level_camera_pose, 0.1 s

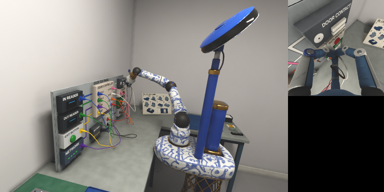R -150 266 1518, -38 60 70, 91 39 16, 0, tips 0 -8 131, 8 1 135, -8 2 134. Base. Camera 663, 2 24 97, 100 -8 0
R463567630462560570591539516000t500500500i500500500m500500500 B500500500

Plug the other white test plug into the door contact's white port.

R461566630459560569590540518013t500513490i474489475m525489476
